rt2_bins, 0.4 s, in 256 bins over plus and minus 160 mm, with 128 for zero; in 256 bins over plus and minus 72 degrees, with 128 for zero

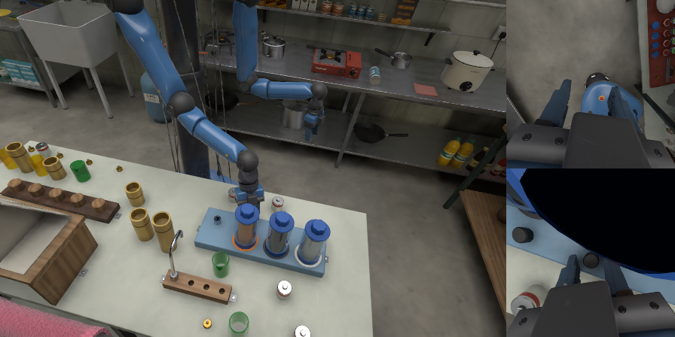R 633 -11 67, 33 -6 -94, -17 -99 0, 36. L 341 451 92, 8 3 -100, 43 -90 0, 56. Base. Camera 1162 -319 925, -62 35 -70, 44 89 6

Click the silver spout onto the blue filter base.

0 109 120 157 128 127 128 166 128 128 128 128 128 128 104 128 128 128
